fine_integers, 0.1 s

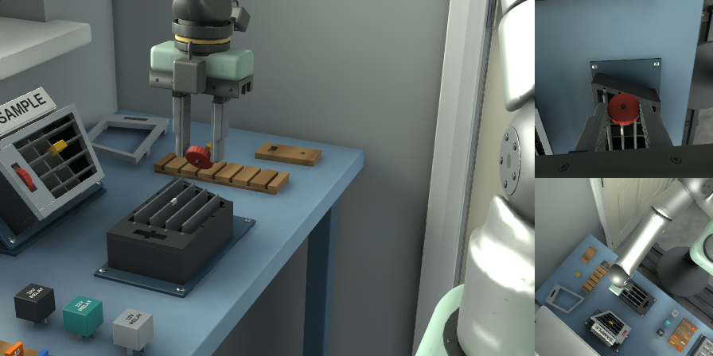R 466 -243 102, 0 8 -100, -100 -4 0, 34. Base. Camera 40 609 487, 34 -85 -41, -93 -38 2
46620,-24257,10210,-22227,21408,879,3390,0,0,0

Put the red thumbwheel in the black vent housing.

46434,-18798,10183,-21336,20734,2500,2954,8,-23,-1
